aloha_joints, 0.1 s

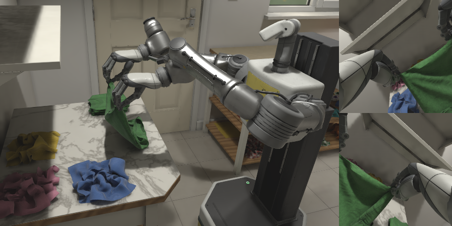R joints 80 53 -38 106 -139 88 -125, 705 -131 1013, 50 0 -87, 87 0 50, 0, tips 18 48 132, 25 63 135, 6 61 134, -11 59 131. L joints 99 57 -65 102 -129 72 -112, 706 77 1016, 50 -5 -87, -86 8 -50, 0, tips 18 -48 133, 25 -61 136, 6 -56 133, -11 -54 131. Torso joints 476. Base. Camera 843 914 1457, -30 -82 -49, -95 31 5
[1.736, 0.996, -1.133, 1.787, -2.257, 1.261, -1.949, 0.00, 0.018, -0.048, 0.133, 0.025, -0.061, 0.136, 0.006, -0.056, 0.133, -0.011, -0.054, 0.131, 1.400, 0.927, -0.655, 1.843, -2.428, 1.536, -2.176, 0.00, 0.018, 0.048, 0.132, 0.025, 0.063, 0.135, 0.006, 0.061, 0.134, -0.011, 0.059, 0.131, 0.476, 0.000, 0.000, 0.000]

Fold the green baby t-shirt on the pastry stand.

[1.784, 1.016, -1.114, 1.809, -2.221, 1.309, -1.957, 0.00, 0.019, -0.061, 0.127, 0.023, -0.049, 0.131, 0.006, -0.054, 0.132, -0.011, -0.054, 0.131, 1.454, 0.942, -0.642, 1.872, -2.399, 1.597, -2.162, 0.00, 0.018, 0.059, 0.127, 0.023, 0.052, 0.131, 0.006, 0.059, 0.133, -0.011, 0.059, 0.131, 0.476, 0.000, 0.000, 0.000]
